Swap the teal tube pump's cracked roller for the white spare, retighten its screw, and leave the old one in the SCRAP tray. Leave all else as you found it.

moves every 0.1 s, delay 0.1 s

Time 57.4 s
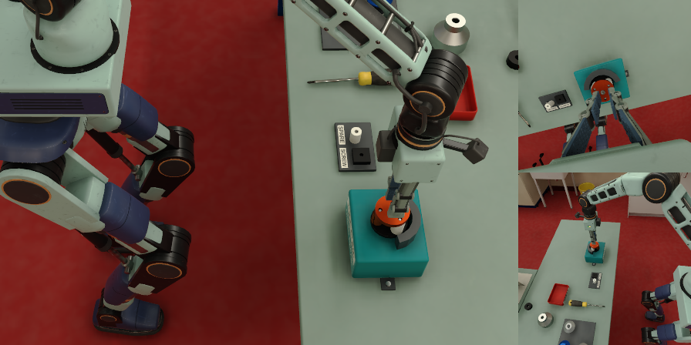C558 R555746393500600500500500400020e483638427

hold
hold
R501503501
R502506503
R501508503
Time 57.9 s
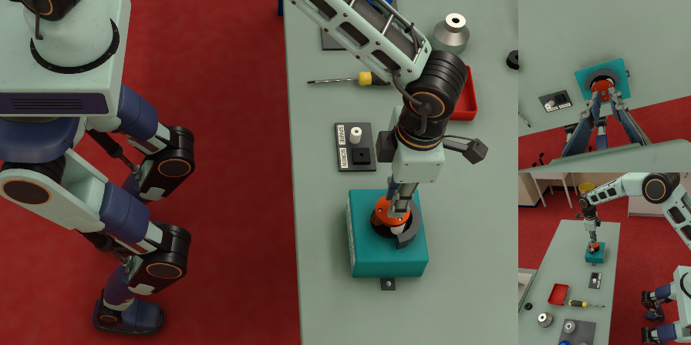C558 R555747393500600500501500400020e484639427

R500507501
R500505500
hold
R500500500
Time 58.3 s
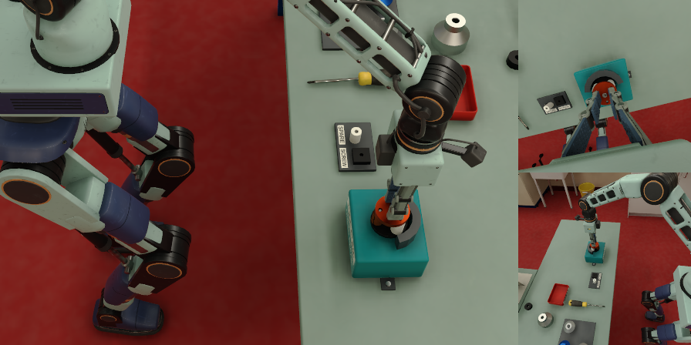C558 R555750394500600500501500400020e484640427

R500500500500500500480
hold
R500500500
hold
